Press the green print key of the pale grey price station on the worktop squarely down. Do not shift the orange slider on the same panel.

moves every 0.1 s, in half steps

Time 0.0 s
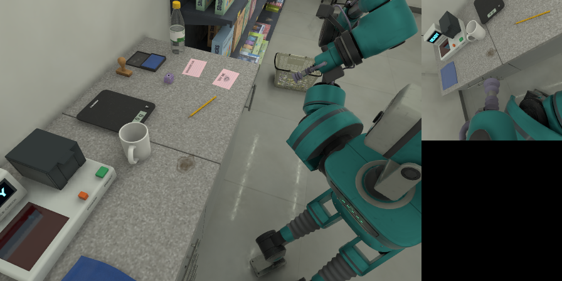C549 R552581365430571509546535581040e596580423

hold
R488502497498500500500
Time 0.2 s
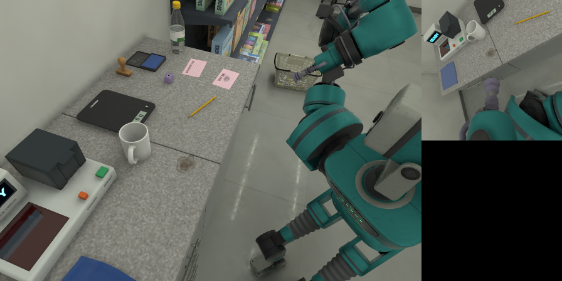C549 R552581365430571509546535581040e596580423

R467508492496502498500
R441514487495504495500
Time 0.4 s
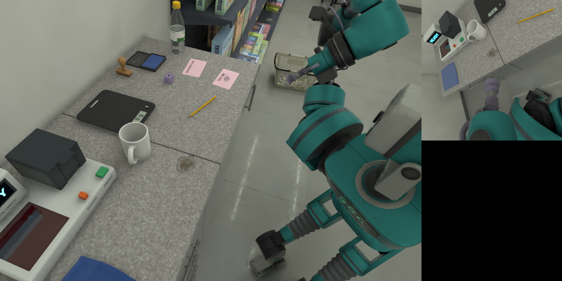C549 R547582364431572509548536580040e594579423

R420516482491506495500e455476490
R408520481488508497500e429476491
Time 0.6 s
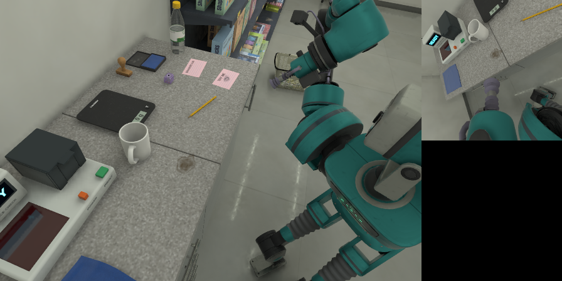C549 R538584362433574508551538577040e590576421

R404522480488508497500e427478489
R404524478489506495500
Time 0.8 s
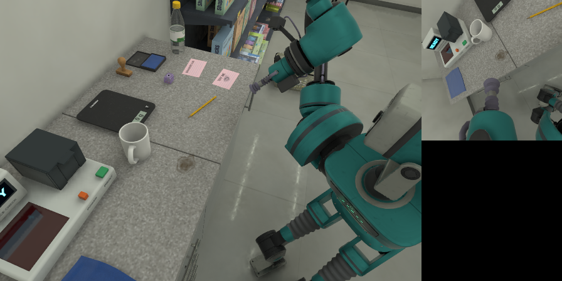C549 R527587360435576507554540574040e581573420

R406524478489506495500
R406524478488508497500
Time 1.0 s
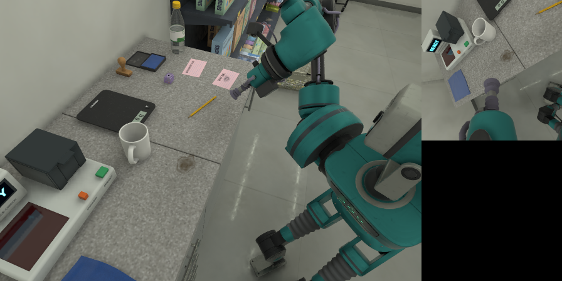C549 R516589357437577505557541571040e575570418

R406526478486508496500
R406528478486506496500
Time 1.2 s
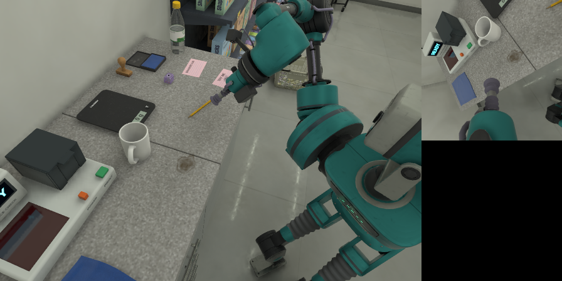C549 R506592355439579503560544567040e569568415

R406528480488506497500
R406530480488508497500
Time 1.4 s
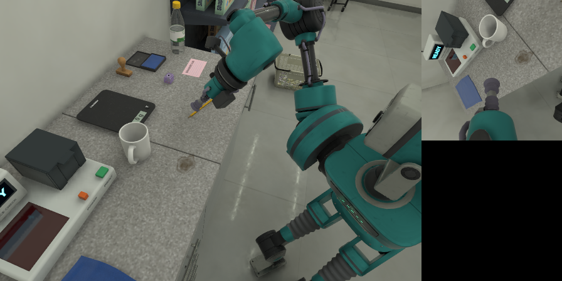C549 R496596352440580502563545564040e562567411

R406530478488508497500
R408532479488506497500
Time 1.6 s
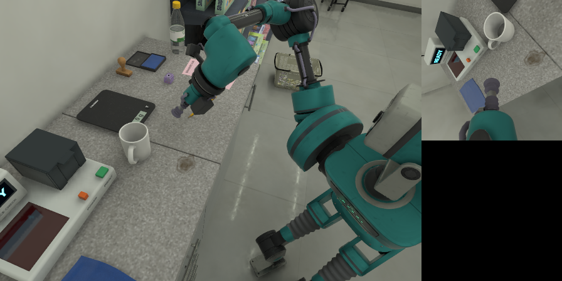C549 R485599350442582500565546560040e556566407

R408536479488506497500
R410538479486506496500
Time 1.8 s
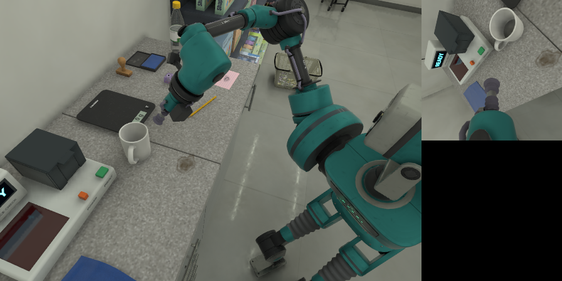C549 R475603348444583498568547556040e549566403

R410538479486506496500
R412542481488508497500
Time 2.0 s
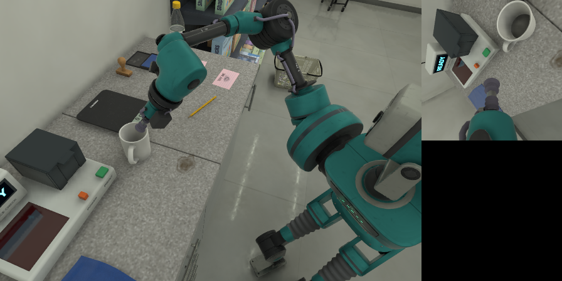C549 R465608345446584495570549552040e541568398

R414546481488508497500
R416550482490506497500
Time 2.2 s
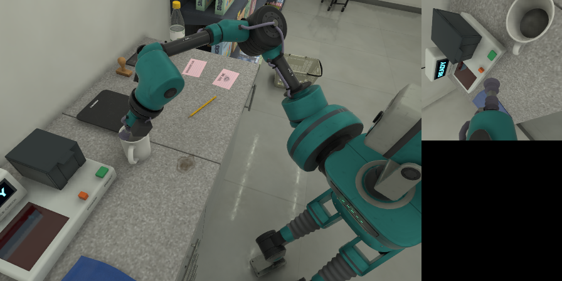C549 R456613343447585494573549548040e534570394

R418554482492504497500
R422560482
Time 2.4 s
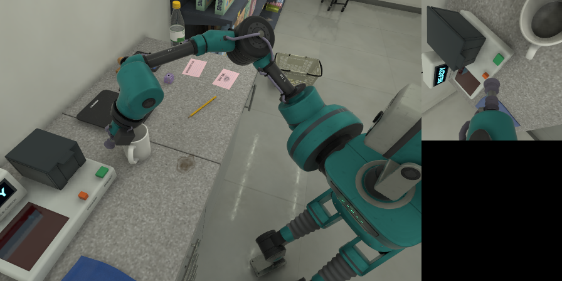C549 R447620341448585493574549546040e528574388

R427566485
R439564486
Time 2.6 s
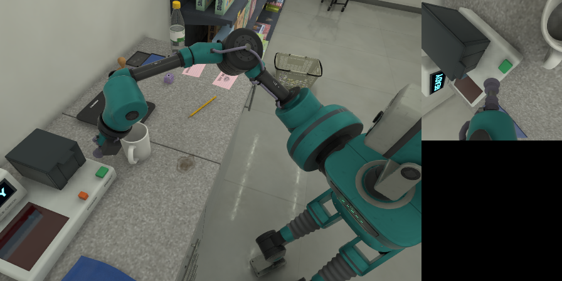C549 R439627340449585493574549546040e522579384

R455560490
R472546495
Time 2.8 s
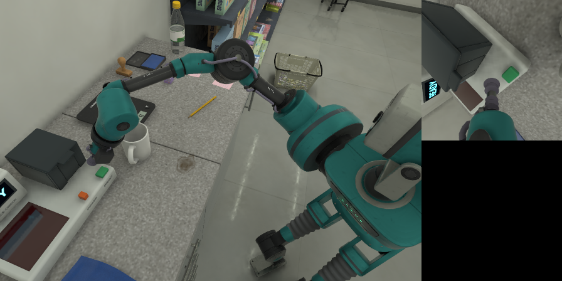C549 R435634339448585492574549546040e518583380

R484530496
R492516497
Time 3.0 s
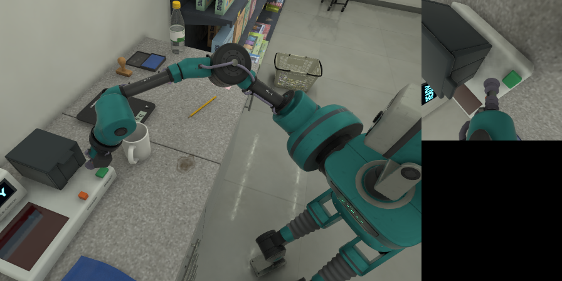C549 R434636338448585492574549546040e516585379

hold
hold
hold
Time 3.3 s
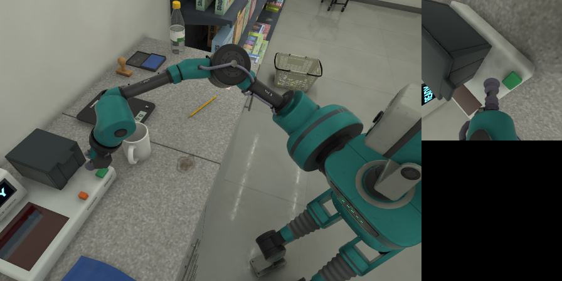C549 R434637338448585492574550546040e516586379

R502500500
R508502503
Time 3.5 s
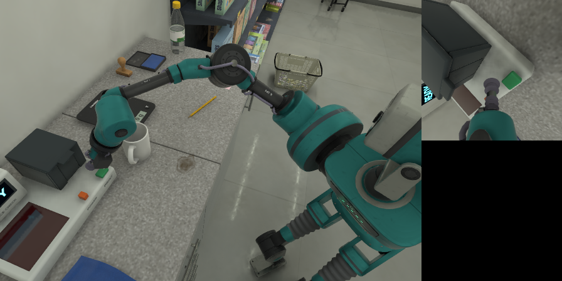C549 R434637338448585492574550546040e516586379

R510504503
R510504503
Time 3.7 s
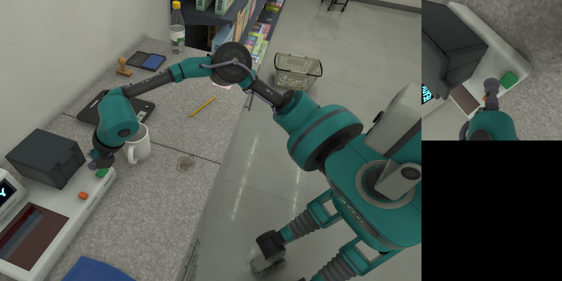C549 R435637339448585492574550546040e517585380

R510504503498500500500e504502515
R510506501
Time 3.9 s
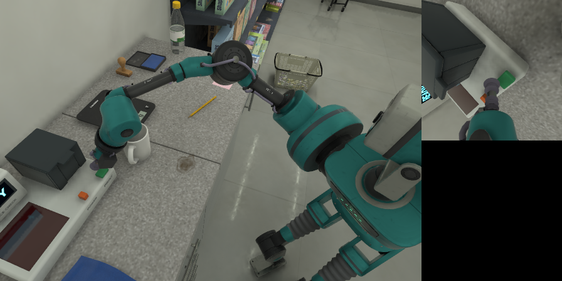C549 R436638339448585491574550545040e517585382

R508508501
R504510500
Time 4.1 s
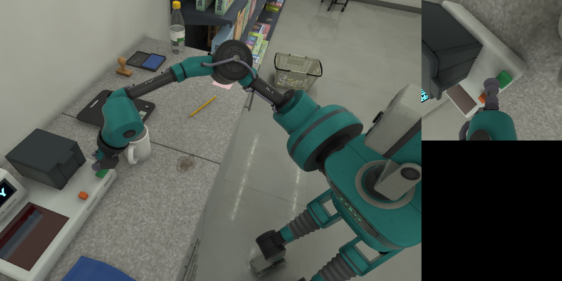C549 R437639339448585491574550545040e517585382

R502510502
R502512502
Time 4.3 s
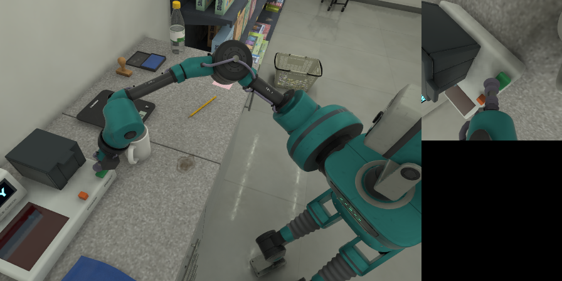C549 R437640340448585491574550545040e517585382

R500512500
R500512498
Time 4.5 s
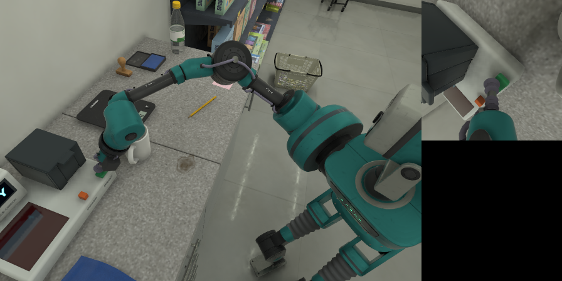C549 R437641340448585491574550545040e517586382

R500510498
R500510500
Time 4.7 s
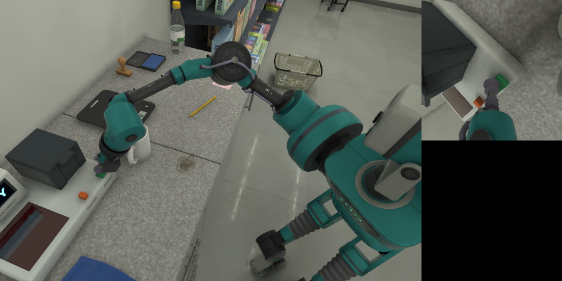C549 R437642339448585491574550545040e517586382

R500512500
R500514500
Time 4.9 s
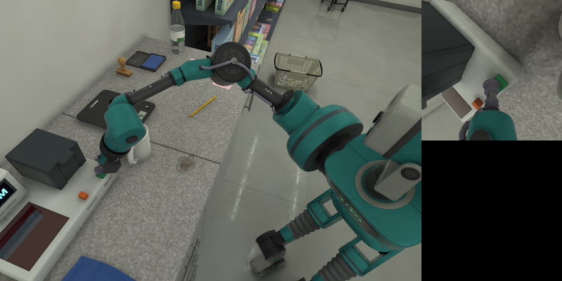C549 R437643339448585491574550545040e517586382

R500514500
R500514500
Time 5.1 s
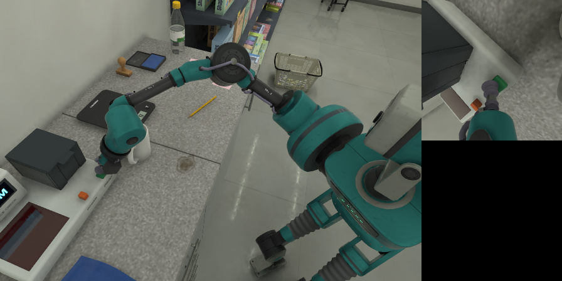C549 R437644339447585491574550545040e516587382

R500516502
R500500500
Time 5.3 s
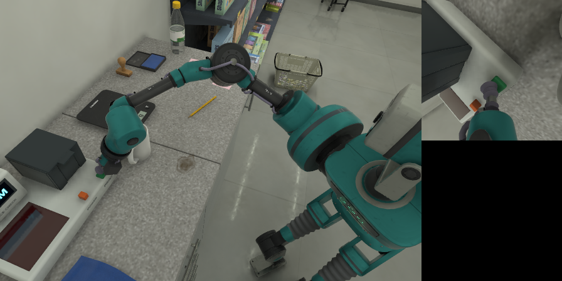C549 R437645339448585491574550545040e516587382

hold
hold
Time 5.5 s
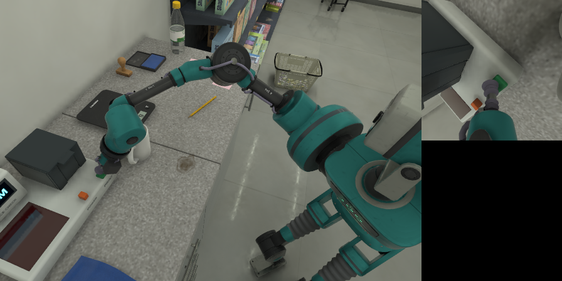C549 R437644339448585491574550545040e516586382

hold
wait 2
R500486502
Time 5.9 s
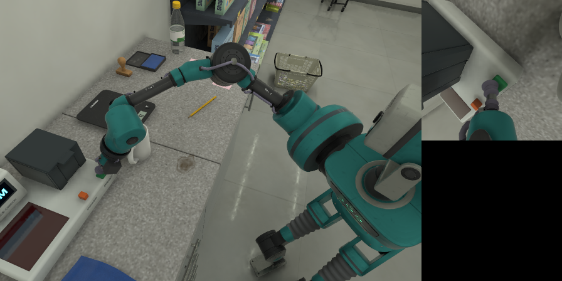C549 R437644339448585491574550545040e516586382

R504464502
R510440503
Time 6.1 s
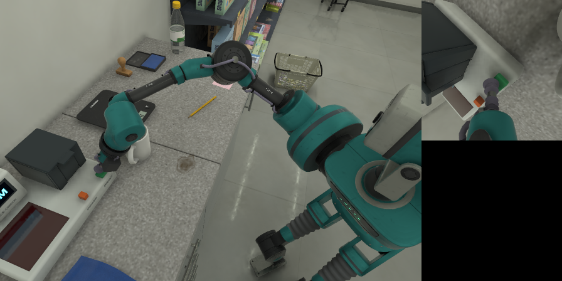C549 R437640340448585491574550545040e517585383

R518424502
R532422504e528470522
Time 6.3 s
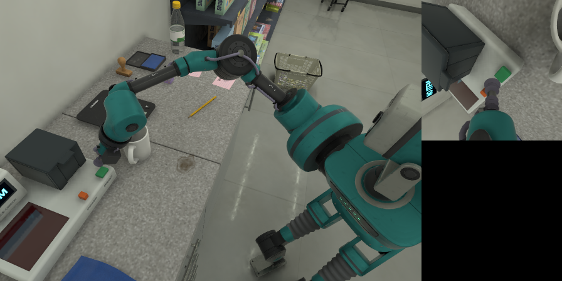C549 R439632340448585491574550545040e520581384

R542428505e530476532
R551434508e536474535
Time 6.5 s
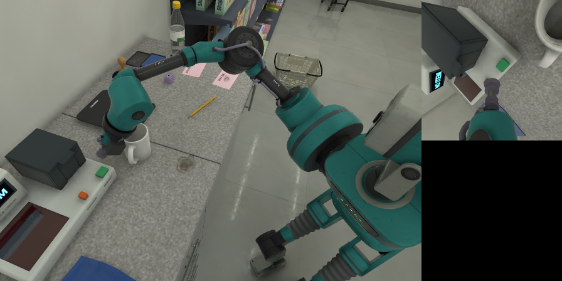C549 R444624341447585491574550545040e523579387

R557442509e540472533
R547462508
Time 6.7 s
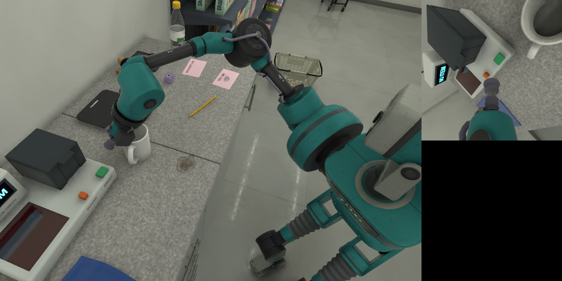C549 R450617342447585491573551545040e528575391

R530480504
R512492501
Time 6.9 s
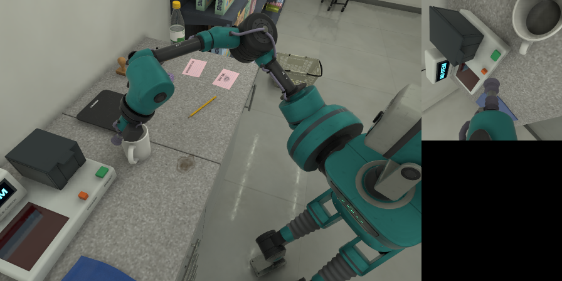C549 R454615342447585491574550545040e530574393

hold
hold
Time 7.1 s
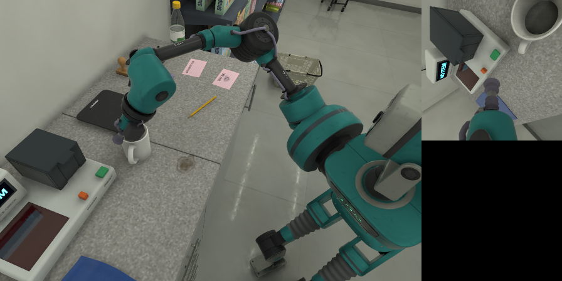C549 R454614342448585491574550545040e531574393

R500502500
hold
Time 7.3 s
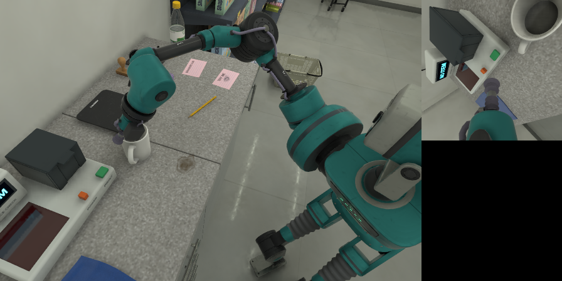C549 R454614342448585491574550545040e530574393

hold
hold
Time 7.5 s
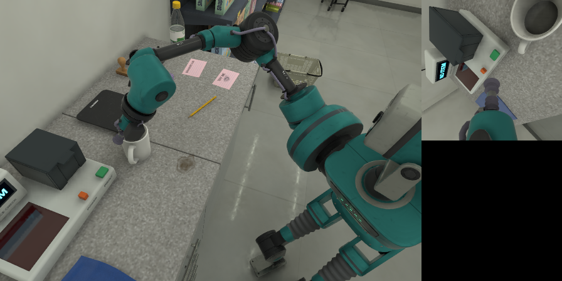C549 R454614342448585491574550545040e530574393

hold
hold
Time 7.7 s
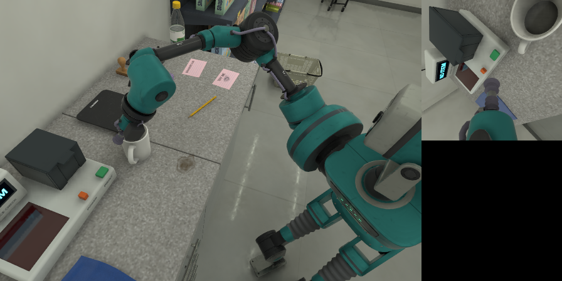C549 R454614342448585491574550545040e530574393

done
